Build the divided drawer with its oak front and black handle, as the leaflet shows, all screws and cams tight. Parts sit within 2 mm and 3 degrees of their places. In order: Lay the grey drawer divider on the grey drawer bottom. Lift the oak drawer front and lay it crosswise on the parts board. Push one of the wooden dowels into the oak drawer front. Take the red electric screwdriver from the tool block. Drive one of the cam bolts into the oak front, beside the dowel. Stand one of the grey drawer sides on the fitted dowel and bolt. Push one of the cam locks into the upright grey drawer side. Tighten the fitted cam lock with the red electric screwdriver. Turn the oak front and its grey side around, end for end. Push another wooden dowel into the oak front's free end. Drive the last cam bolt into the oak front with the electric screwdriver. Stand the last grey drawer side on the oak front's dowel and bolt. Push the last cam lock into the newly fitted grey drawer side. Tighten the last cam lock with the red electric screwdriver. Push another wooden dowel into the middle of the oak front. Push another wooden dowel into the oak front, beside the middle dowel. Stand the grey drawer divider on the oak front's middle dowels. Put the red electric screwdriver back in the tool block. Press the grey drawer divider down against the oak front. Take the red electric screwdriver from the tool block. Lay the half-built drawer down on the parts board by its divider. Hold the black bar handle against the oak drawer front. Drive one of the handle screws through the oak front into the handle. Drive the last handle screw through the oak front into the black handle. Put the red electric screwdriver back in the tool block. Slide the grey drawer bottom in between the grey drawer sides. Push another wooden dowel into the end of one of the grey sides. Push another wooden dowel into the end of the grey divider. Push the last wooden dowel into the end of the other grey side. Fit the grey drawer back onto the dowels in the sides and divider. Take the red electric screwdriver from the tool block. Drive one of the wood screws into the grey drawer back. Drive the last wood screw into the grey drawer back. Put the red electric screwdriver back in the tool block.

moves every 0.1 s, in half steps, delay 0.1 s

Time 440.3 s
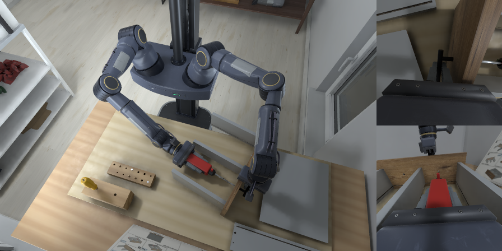C559 R517732331583512446445499416042e415678399 L560732309500600496416502554011e578665388

R503496500
hold
R501496501 L496498502500500500500
hold
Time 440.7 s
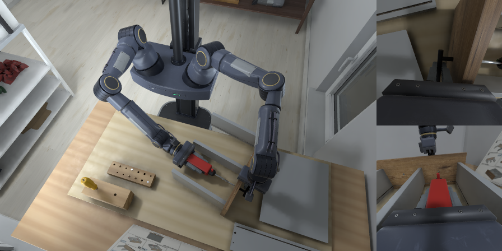C559 R517731331583512446445499416042e416678399 L560732309500600496416502554011e578665388

hold
R504496501 L495498503
L492498503
R506496500 L490498505
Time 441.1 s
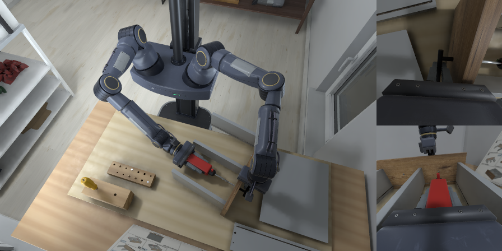C559 R517731331583511446445499416042e416678399 L560732309500600496416502554011e578665387

L488498505
R507496501
hold
hold
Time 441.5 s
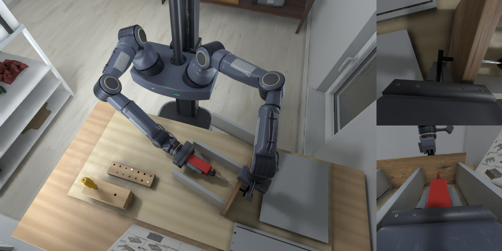C559 R517732331583511445445499416042e416679399 L560732309501600496416503554011e578664388

hold
L488496505
L488496505499502504500
hold
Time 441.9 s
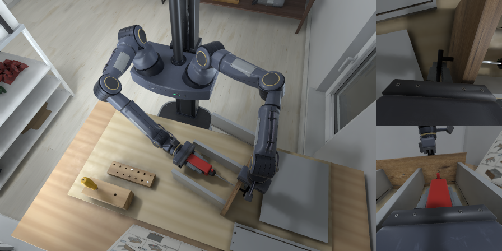C559 R517732331583511446445499416042e416679399 L560732309501600496416503554011e578664388

hold
R508496500 L486496504
hold
hold
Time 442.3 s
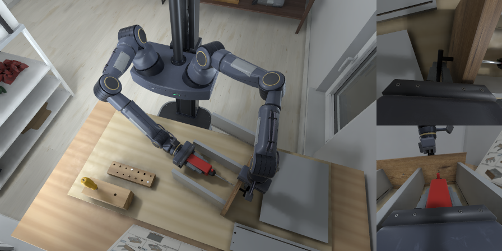C559 R517732331583511446445499416042e416679399 L561732309500600495416503554011e578664388

hold
hold
hold
L486496504500502506500
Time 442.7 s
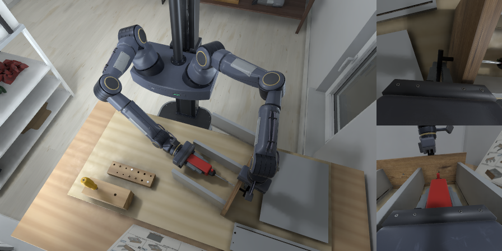C559 R517732331583511446445499416042e416679399 L560732309500600495416503554011e578664388

hold
hold
hold
hold
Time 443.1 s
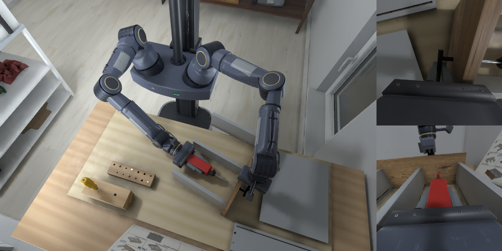C559 R517732331583511446445499416042e416679399 L560732309499600495416502554011e578665388

hold
hold
R506496502 L489496503e500510497
R502496504 L492496503e501510499
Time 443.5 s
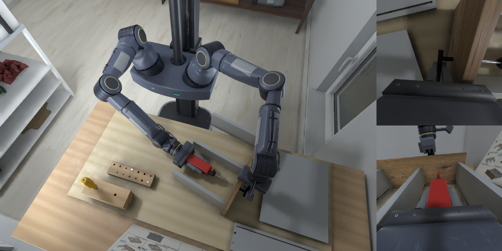C559 R517732331583511446445499416042e416679399 L560732309499600496416502554011e578665388

R499496504 L496496504500500500500
R498496506 L499496504
hold
R496496504
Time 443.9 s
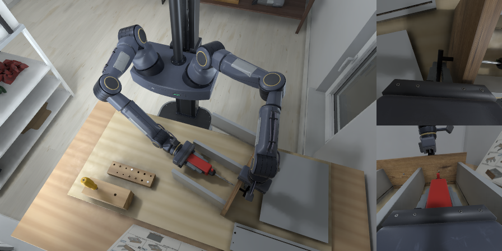C559 R517732331583512446445499416042e415678399 L560732309499600496416501554011e579665388

hold
hold
hold
hold
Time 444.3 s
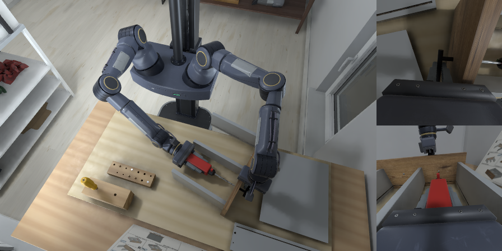C559 R517732331583512446445499416042e415678399 L560732309499600496416501554011e579665388

hold
L497494503
hold
hold
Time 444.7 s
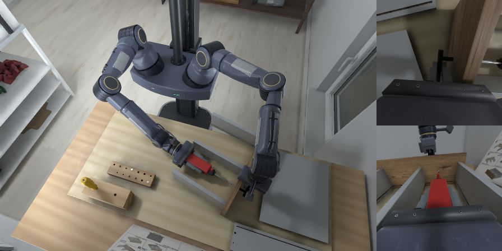C559 R517732331583512446445499416042e415678399 L560732309499600496416501554011e579665388

L497490503
hold
L496490502
hold
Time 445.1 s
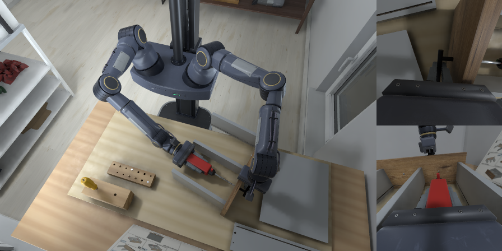C559 R517732331583512446445499416042e415678399 L560732309499600495416502554011e579665388

hold
hold
R501498501
R506498500
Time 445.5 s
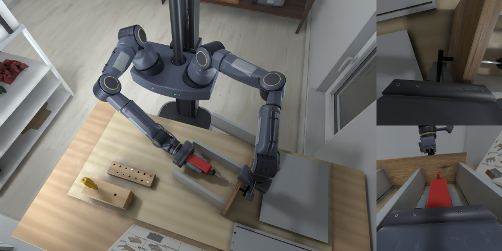C559 R517732331583512446445499416042e415678399 L560732309499600495416501554011e579665388

hold
hold
R504496501 L495490503
L492490503
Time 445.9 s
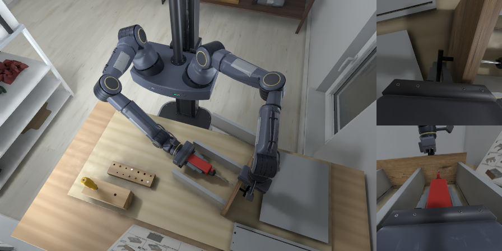C559 R517732331583511446445499416042e416679399 L560732309499600496416502554011e579665388

R506496500 L490490505
L488492505
hold
R508496500
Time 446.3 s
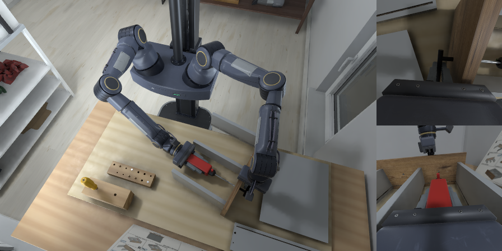C559 R517732331583511445445499416042e416679399 L560732309500600495416502554011e579665388

hold
hold
hold
hold
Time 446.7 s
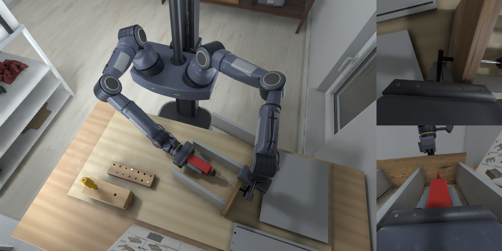C559 R517732331583511446445499416042e416679399 L561732309500600495416503554011e579665388

L486492506
hold
hold
L486492506503502503500
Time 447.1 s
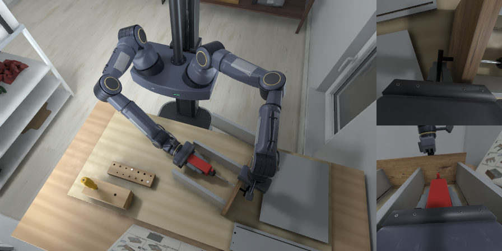C559 R517732331583511446445499416042e416679399 L561732309500600495416503554011e579664388

hold
hold
hold
hold
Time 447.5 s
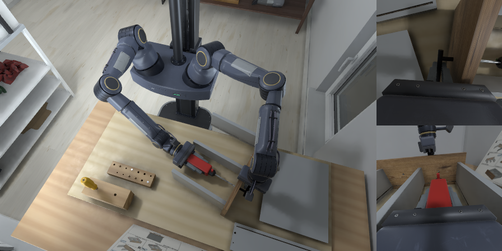C559 R517732331583511446445499416042e416679399 L561732309500600495416503554011e579665388

hold
L485494505
L485494505502502504500
hold
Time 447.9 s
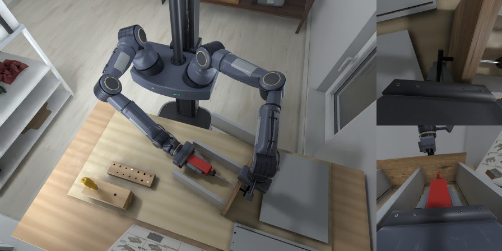C559 R517732331583511446445499416042e416679399 L561732309500600495416503554011e579665388

hold
hold
hold
hold
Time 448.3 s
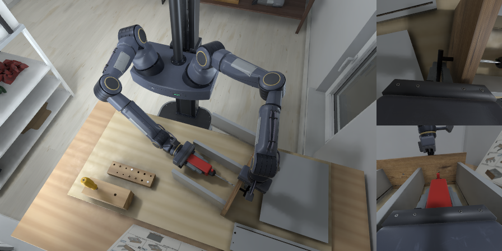C559 R517732331583511446445499416042e416679399 L561732309500600495416502554011e579665388

R504496501 L488496505
R502496504 L492496506501502501500
R500496506 L495496506
R496496507 L498498506500500500500
